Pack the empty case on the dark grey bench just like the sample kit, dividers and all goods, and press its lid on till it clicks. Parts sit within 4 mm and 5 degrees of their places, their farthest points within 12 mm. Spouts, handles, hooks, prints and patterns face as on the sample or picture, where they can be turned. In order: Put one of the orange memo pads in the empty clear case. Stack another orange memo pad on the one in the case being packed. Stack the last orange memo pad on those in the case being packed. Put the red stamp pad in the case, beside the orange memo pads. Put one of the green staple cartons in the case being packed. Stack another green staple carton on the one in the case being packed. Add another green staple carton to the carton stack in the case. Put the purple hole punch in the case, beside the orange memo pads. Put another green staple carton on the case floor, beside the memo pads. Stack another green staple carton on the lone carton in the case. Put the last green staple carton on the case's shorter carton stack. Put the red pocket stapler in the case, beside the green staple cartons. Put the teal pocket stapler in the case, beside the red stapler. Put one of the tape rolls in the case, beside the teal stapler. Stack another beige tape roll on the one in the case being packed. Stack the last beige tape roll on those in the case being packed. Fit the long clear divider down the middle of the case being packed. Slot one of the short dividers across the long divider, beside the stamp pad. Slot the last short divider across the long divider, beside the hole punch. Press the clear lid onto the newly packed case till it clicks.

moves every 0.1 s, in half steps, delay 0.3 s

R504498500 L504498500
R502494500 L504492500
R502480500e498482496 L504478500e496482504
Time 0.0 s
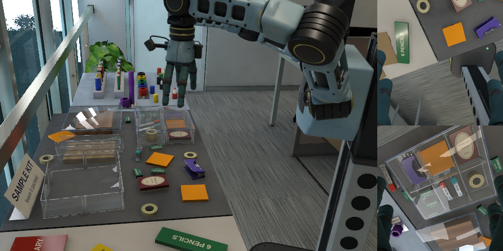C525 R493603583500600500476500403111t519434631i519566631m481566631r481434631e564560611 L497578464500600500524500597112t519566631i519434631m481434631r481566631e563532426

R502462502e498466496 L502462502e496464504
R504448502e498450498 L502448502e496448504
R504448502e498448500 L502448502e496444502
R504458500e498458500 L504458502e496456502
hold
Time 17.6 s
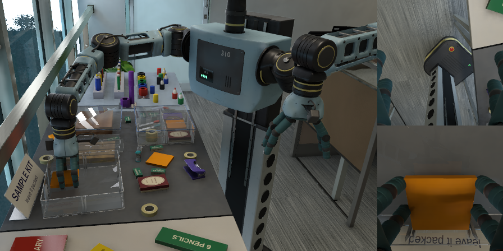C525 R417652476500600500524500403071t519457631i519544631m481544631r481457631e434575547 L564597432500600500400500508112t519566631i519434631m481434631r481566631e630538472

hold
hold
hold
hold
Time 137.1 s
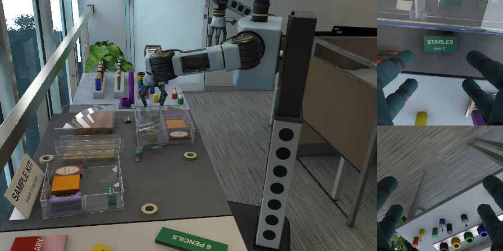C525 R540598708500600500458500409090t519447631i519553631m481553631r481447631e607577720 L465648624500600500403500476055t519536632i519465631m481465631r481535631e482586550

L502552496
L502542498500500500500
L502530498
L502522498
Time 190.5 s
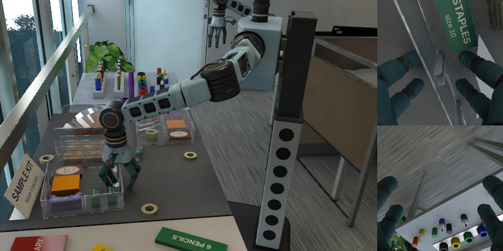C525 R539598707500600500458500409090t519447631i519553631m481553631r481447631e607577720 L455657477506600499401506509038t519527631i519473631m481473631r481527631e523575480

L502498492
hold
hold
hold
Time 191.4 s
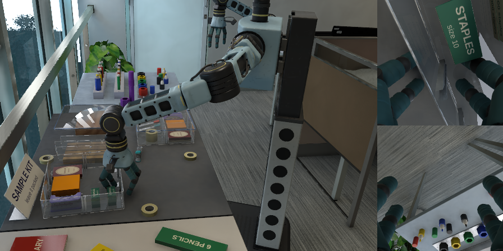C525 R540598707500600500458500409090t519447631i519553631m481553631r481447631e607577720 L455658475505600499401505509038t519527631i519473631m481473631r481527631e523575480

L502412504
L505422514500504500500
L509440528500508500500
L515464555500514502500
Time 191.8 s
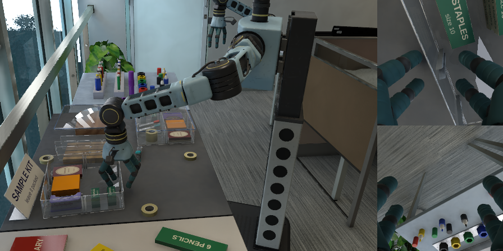C525 R539598707500600500458500409090t519447631i519553631m481553631r481447631e607577720 L454649476505600499401505509038t519527631i519473631m481473631r481527631e525572479

L520482579500520504500
L527492609500528504500
L533498634500534506500
L537500652500538506500
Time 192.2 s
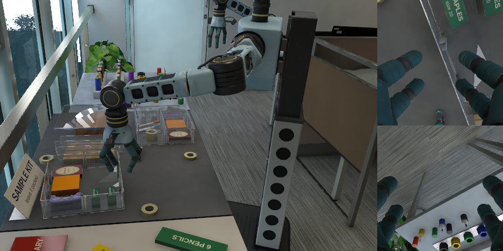C525 R539598707501600500458500409090t519447631i519553631m481553631r481447631e607576720 L456640481504600499401505514038t519527631i519473631m481473631r481527631e528569478

L540500660500540506500
L540500664500542506500
L540500664500542506500
L540500664500542506500
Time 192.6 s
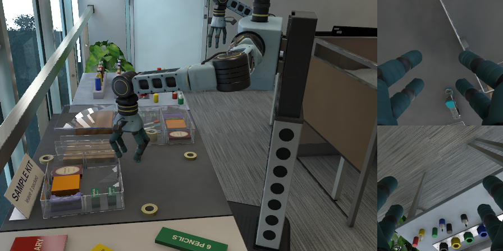C525 R540598707501600500458500409090t519447631i519553631m481553631r481447631e607576721 L460640502501600497405502531038t519527631i519473631m481473631r481527631e529567478

L540500664498542504500e435550525
L540500664498542506500e422556538
L538500664498542506500
L540500662496542506500
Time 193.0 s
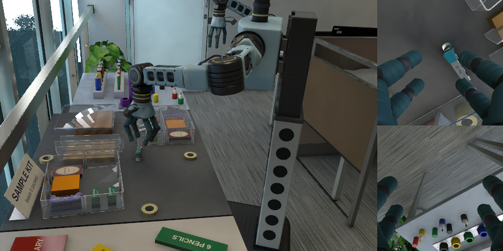C525 R540598708500600500458500409090t519447631i519553631m481553631r481447631e607576720 L466640527497600496415499552038t519527631i519473631m481473631r481527631e523573480

L540498662496542506500
L540498662496540506500
L540498662496540506500
L540500660496540506500
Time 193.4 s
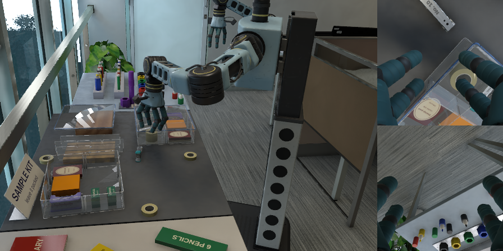C525 R540598708500600500458500409090t519447631i519553631m481553631r481447631e607577721 L472640553493600494429499570038t519527631i519473631m481473631r481527631e508583490

L540500660494542506500
L540500662494542504500e422516656
L540498662494542504500e430486665
L540498662494542506500e442466667
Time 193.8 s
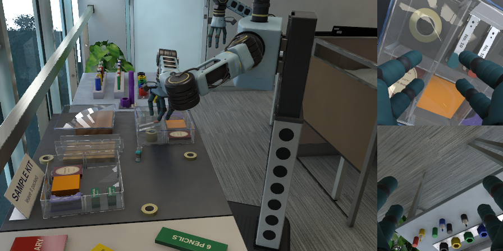C525 R540598708500600500458500409090t519447631i519553631m481553631r481447631e607577720 L478640579489599493446500584038t519527631i519473631m481473631r481527631e493593510

L540498658494540506500
L539500650494538506500
L535500638494536504500
L528506614494530502500
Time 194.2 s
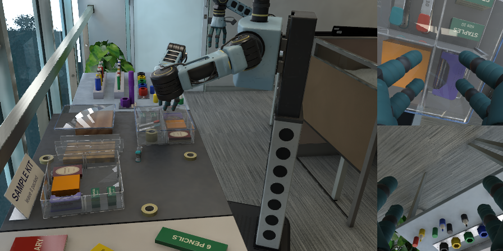C525 R540598708500600500458500409090t519447631i519553631m481553631r481447631e607577720 L484641604485598492466503594038t519527631i519473631m481473631r481527631e483591537

L522512587496524502500
L515522557
L508528532
L503524512502504500500
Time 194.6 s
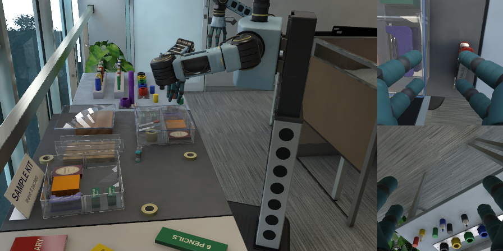C525 R540598708500600500458500409090t519447631i519553631m481553631r481447631e607577720 L489641626481598490484507598038t519527631i519473631m481473631r481527631e484589558

hold
hold
hold
L502500498
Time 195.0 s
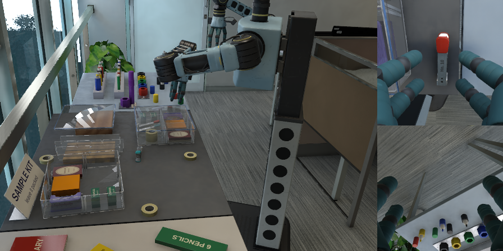C525 R540598708500600500458500409090t519447631i519553631m481553631r481447631e607576720 L490645632480598490489508599038t519527631i519473631m481473631r481527631e485590562

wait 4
L502500496
hold
hold
hold
L500510496t500495500i500505500m500505500r500494500
L500524494
L500544494t500495500i500505500m500505500
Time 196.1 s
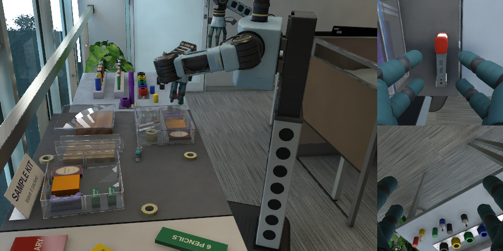C525 R540598708500600500458500409090t519447631i519553631m481553631r481447631e607577720 L490645631480598491489507599038t519527631i519473631m481473631r481527631e485591562

L500556494t500498500i500503499m500503499r500496499
L500554496t500494498i500509497m500509497r500491497
L500542496t500498499i500504499m500504499r500496499
L502524498t500494499i500509498m500509498r500491498
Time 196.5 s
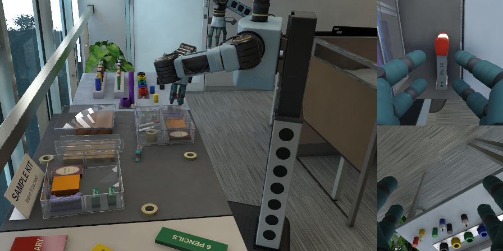C525 R540598708500600500458500409090t519447631i519553631m481553631r481447631e607577720 L490650631480598491489507599028t519522631i519478631m481478631r481521631e486593561

Lt500502501i500497501m500497501r500504501
Li500496502m500496502
Lr500507502
L500500498m500497501r500503501
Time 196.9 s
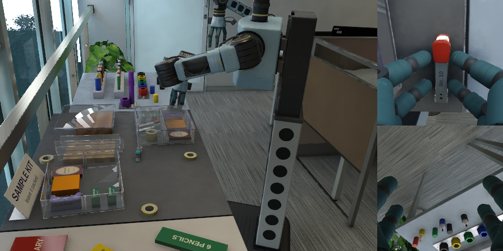C525 R540598708500600500458500409090t519447631i519553631m481553631r481447631e607577720 L490656631480598491489507599017t519517630i519485629m481485629r481515630e487595561

hold
Lt500496500i500505500m500505500r500495500
hold
Lt500496500i500506500m500505500r500495500
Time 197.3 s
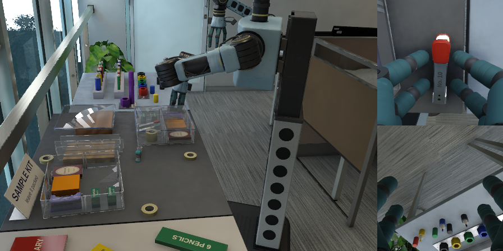C525 R540598708500600500458500409090t519447631i519553631m481553631r481447631e607577720 L490657631480598491489507599024t519521631i519480631m481480631r481520631e487595561

Lt500496500i500505500m500505500r500495500
Lt500496500i500505500m500505500r500495500
Lt500501500i500501500m500505500r500495500
Lt500498499i500505498m500504498r500496498
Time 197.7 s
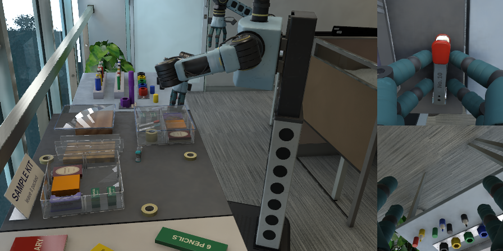C525 R540598708500600500458500409090t519447631i519553631m481553631r481447631e607577720 L490657631480598491489507599015t519516631i519485631m481485631r481515631e487595561

Lt500494497i500511495m500510495r500490495
Lt500489496i500516493m500515493r500485493
Li500516493m500516493r500484493
L502496498
L502488498
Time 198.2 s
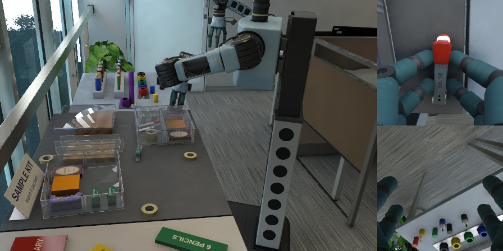C525 R540598708500600500458500409090t519447631i519553631m481553631r481447631e607577720 L490657631480598491489507599011t519515630i519488631m481487631r481513631e487595561

L502474498
L502450498
L500426498
L500406494
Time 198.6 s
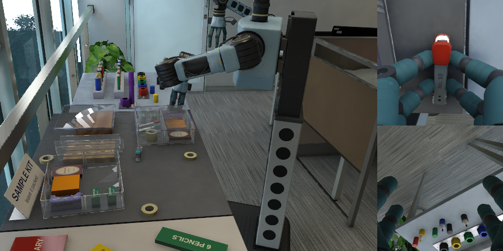C525 R540598708500600500458500409090t519447631i519553631m481553631r481447631e607577720 L490656631480598491489507599010t519514630i519488631m481487631r481513631e486594561

L497398488500498500500e482440495
L492404468e477430475
L485420443e474424451
L476446417500498500500e478442423
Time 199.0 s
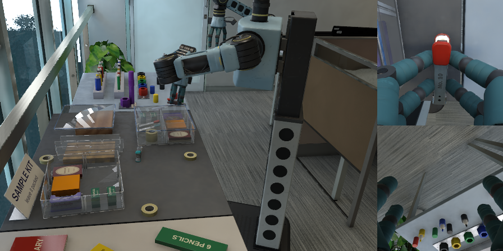C525 R540598708500600500458500409090t519447631i519553631m481553631r481447631e607577720 L490645631480598491489507599010t519514630i519488631m481487631r481513631e484589560

L469470394
L462488372498496500500
L455496354498496500500
L452500339498494500500
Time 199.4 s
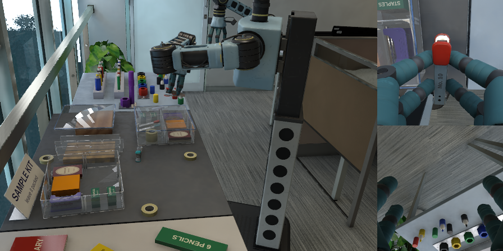C525 R540598708500600500458500409090t519447631i519553631m481553631r481447631e607577720 L487633622480598491489506599010t519514630i519488631m481487631r481513631e481579550

L452500335
L452500333498494500500
L452500333
L450500333498496500500
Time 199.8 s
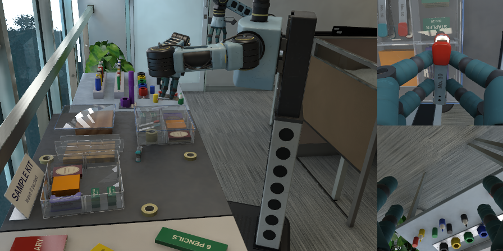C525 R540598708500600500458500409090t519447631i519553631m481553631r481447631e607577720 L480632600480598491486506599010t519514630i519488631m481487631r481513631e483577526

L450500333498496498500
L450500331498496500500
L452500331498494500500
L452500333
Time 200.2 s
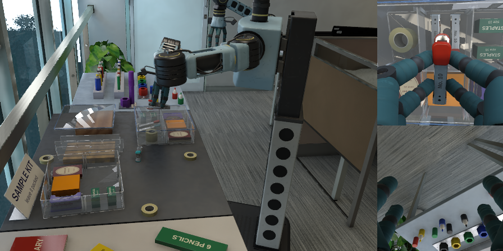C525 R540598708500600500458500409090t519447631i519553631m481553631r481447631e607577720 L472632575480598491484506599010t519514630i519488631m481487631r481513631e495575501

L452500333498494500500
L450498335
L450498335498496500500
L450498335498496502500
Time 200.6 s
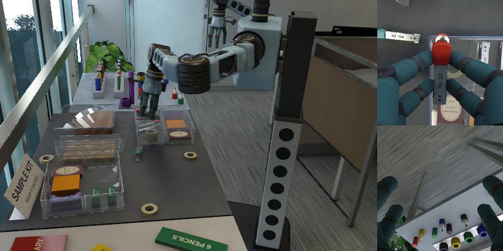C525 R540598708500600500458500409090t519447631i519553631m481553631r481447631e607577720 L464632549481598490482506598010t519514630i519488631m481487631r481513631e512573486

L452500335500496502500
L450498335500496502500
L452498335498496502500
L452498341498494502500
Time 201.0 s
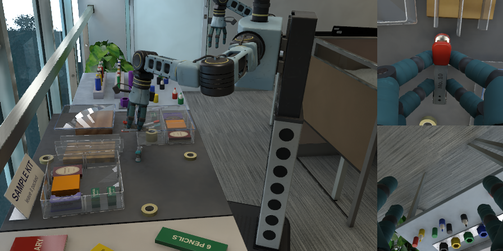C525 R540598708500600500458500409090t519447631i519553631m481553631r481447631e607577720 L455632523482598490480507598010t519514630i519488631m481487631r481513631e525571479

L455502348
L459512364
L466528380498496502500
L473554407
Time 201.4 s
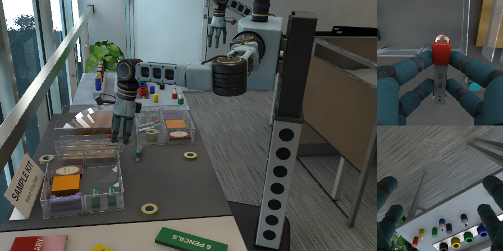C525 R540598707500600500458500409090t519447631i519553631m481553631r481447631e607576720 L447632498482598489478506597010t519514630i519488631m481487631r481513631e529570478

L481574433
L488574461
L495560482
L500536494
